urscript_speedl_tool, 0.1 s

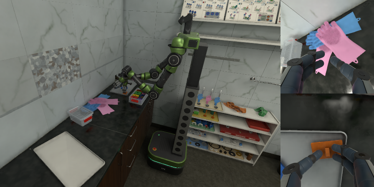R -137 834 1625, -1 100 -3, -19 -3 -98, 20, tips 0 -19 146, 12 18 146, -12 18 146. L -215 671 1389, -67 74 -8, 50 52 69, 12, tips 0 15 145, 12 -14 147, -12 -14 146. Base. Camera 866, 3 46 89, 100 -6 0

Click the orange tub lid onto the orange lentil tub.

speedl(in_tool([0.000, 0.000, 0.000, 0.00, 0.00, 0.00]), a=5) # right
rq_move(215) # right
set_thumb([0.000, 0.000, 0.000]) # right
set_index([0.000, 0.000, 0.000]) # right
set_middle([0.000, 0.000, 0.000]) # right
speedl(in_tool([0.000, 0.000, 0.000, 0.00, 0.00, 0.00]), a=5) # left
rq_move(231) # left
set_thumb([0.000, 0.000, 0.000]) # left
set_index([0.000, 0.000, 0.000]) # left
set_middle([0.000, 0.000, 0.000]) # left
set_base([0.000, 0.000, 0.00])
